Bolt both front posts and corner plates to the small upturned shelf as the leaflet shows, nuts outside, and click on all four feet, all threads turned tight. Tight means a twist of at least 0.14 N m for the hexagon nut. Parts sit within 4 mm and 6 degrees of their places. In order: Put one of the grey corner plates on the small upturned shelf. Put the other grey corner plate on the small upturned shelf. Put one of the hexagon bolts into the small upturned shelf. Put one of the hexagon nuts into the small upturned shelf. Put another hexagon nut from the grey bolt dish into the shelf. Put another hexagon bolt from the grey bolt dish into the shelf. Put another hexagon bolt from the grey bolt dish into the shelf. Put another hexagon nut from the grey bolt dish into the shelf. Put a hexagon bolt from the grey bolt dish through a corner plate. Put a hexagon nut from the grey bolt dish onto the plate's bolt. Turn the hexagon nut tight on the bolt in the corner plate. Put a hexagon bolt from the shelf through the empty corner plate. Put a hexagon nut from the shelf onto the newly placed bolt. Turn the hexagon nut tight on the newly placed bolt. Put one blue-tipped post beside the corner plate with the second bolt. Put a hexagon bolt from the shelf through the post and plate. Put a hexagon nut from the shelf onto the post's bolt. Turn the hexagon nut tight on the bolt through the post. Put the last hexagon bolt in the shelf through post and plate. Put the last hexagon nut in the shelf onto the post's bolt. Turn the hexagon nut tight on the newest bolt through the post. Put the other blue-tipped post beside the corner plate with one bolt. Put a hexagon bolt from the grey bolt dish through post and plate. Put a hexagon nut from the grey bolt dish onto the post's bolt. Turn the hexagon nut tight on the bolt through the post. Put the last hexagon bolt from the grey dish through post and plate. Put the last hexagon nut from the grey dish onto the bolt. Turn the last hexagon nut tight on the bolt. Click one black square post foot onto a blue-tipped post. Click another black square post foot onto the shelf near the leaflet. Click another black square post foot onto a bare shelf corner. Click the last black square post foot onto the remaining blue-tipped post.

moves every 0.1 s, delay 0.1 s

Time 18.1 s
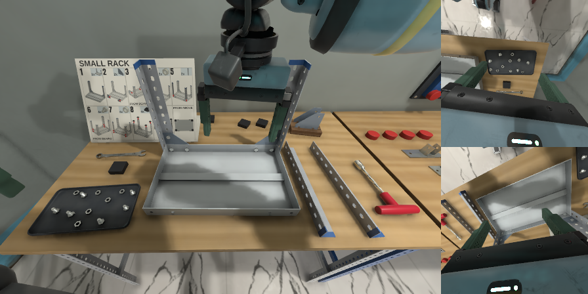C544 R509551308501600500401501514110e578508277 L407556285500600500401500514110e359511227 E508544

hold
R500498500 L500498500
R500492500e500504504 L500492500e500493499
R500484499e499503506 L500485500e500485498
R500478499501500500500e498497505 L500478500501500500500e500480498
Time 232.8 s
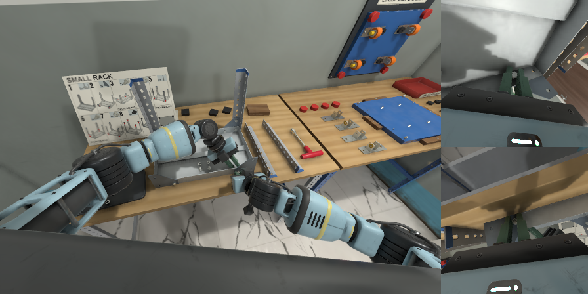C549 R517641337476566572403488479012e599605262 L517642343555581479583447516012e432583303 E505549

hold
R500499502
R500499500
R501500499
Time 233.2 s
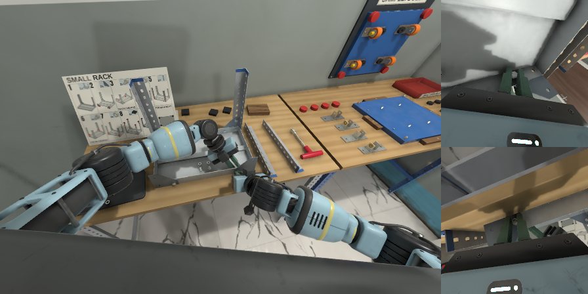C549 R517641337475565571403485480012e600605262 L517642343555581479583447516012e432583302 E505549

R501500498
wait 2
R500500499
R499500500500500500510
R499500500500500500506
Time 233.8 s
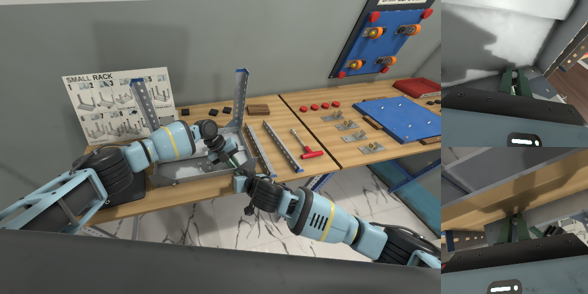C549 R517641337475565572403485480012e600605261 L517642343555581479583447516012e432583302 E505549

hold
hold
R500500500499500500500
R500500500493499499500e501491511
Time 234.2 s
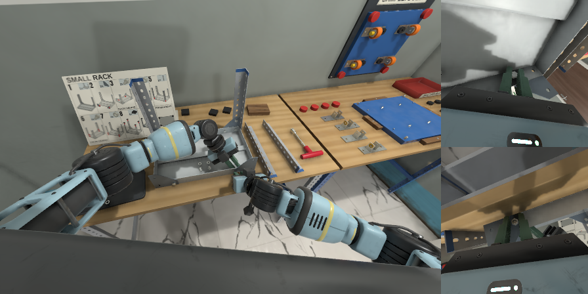C549 R517641337475565572403485480018e600605261 L517642343555581479583447516012e432583302 E505549

R501499500486498497500
R501499499483497497500
R500500498482497497500
R501499498482497496500
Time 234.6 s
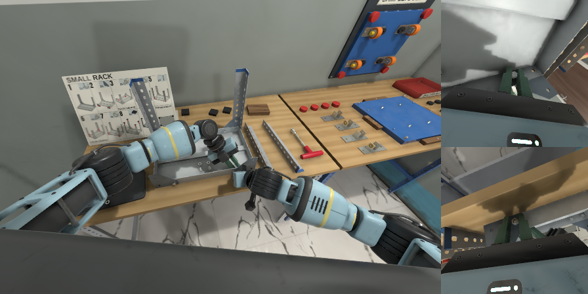C549 R517641337475576559403484479018e599601267 L517642343555581479583447516012e432583302 E505549

R500498498484498496500
R500498498490499498500
hold
hold
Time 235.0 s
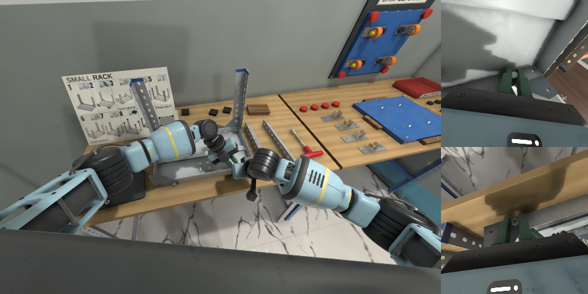C549 R517640336477589541403485480018e596596274 L517642343555581478583447516012e432583302 E505549

hold
R500501501500499500500
R499501502500499501482
R499500502498500509500
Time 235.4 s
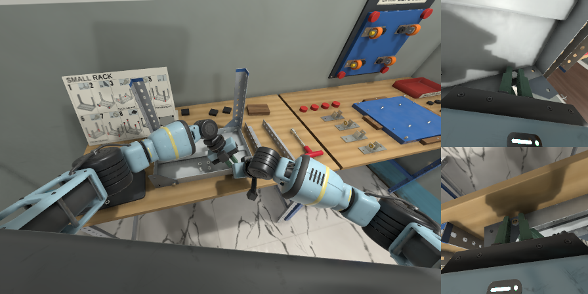C549 R517640336477589540403484479018e596596274 L517642343555581479583447516012e432583302 E505549

R499500500496500517500
R499500499495500523500
R498500499495500524500e517504483
R499500499497501515500
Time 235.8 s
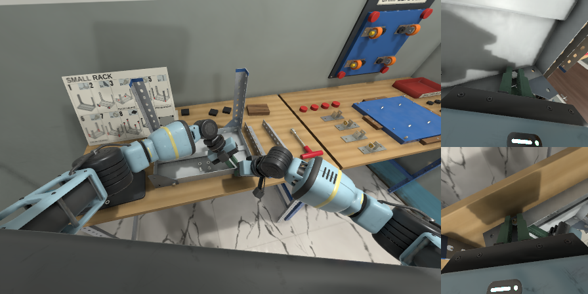C549 R517640337454582535411458480012e601598269 L517642343555581479583447516012e432583302 E505549

R499500499499501503510
R500501499503500484506
R501501500507500467500
R502501501510500454500
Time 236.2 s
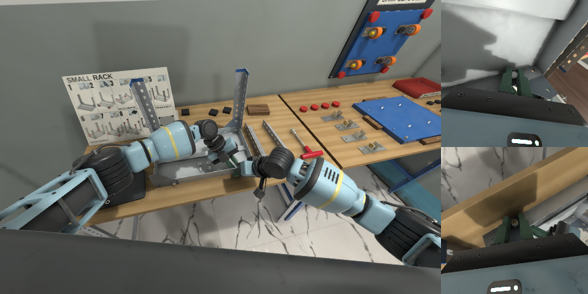C549 R516641336460584536409465480018e602598268 L517643343555581479583447516012e432583302 E505549

R503498502512500448500
R503496502511500450500e441484535
R502496501510500457500e445486525
R502497501506500474500
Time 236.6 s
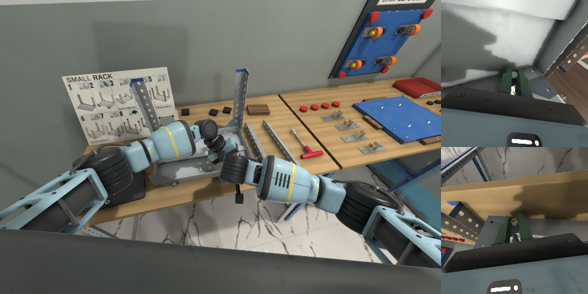C549 R517641337522584549409536480018e582592283 L517643343555581479583447516012e432583302 E505549

R501498500
hold
R501500499500500500500
hold
